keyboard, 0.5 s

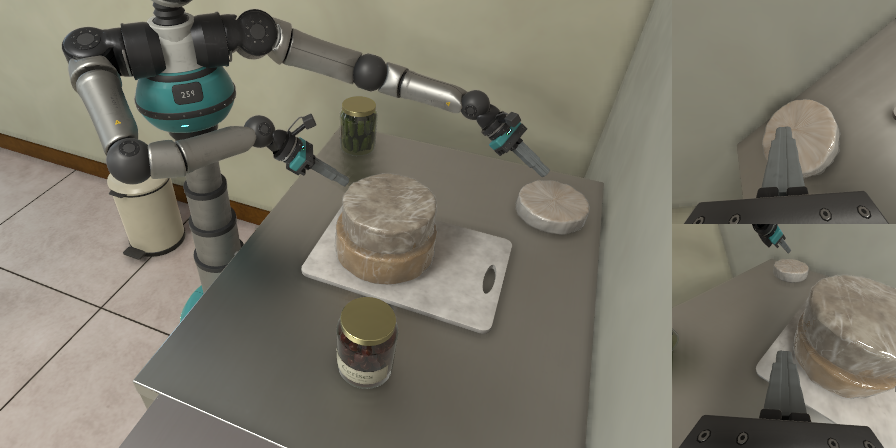R 17 728 978, 80 60 3, 4 -1 -100, 0. L 497 726 1012, 73 55 -40, -66 42 -63, 0. Camera 1798, 0 66 75, 100 0 0

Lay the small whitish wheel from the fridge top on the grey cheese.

R> d1 f6 w1 L> d3 f7 w3 q1
